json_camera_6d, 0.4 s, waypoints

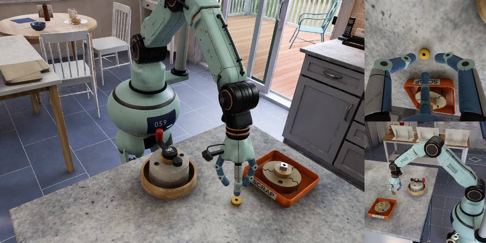R 149 174 773, 5 93 37, 10 -37 92, 42, tips 0 -29 147, 25 15 146, -25 15 146. Base. Camera 617, 5 -84 -53
{"arm": {"position": [0.149, 0.174, 0.773], "rotation": [-0.994, 0.010, 0.108, 0.097, -0.373, 0.923], "gripper": 0.042, "thumb": [0.000, -0.029, 0.147], "index": [0.025, 0.015, 0.146], "middle": [-0.025, 0.015, 0.146]}, "base": [0.000, 0.000, 0.000]}

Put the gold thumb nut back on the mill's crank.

{"arm": {"position": [0.154, 0.198, 0.775], "rotation": [-0.994, -0.090, 0.059, 0.098, -0.530, 0.843], "gripper": 0.042, "thumb": [0.000, -0.030, 0.147], "index": [0.025, 0.015, 0.146], "middle": [-0.026, 0.014, 0.146]}, "base": [0.000, 0.000, 0.000]}
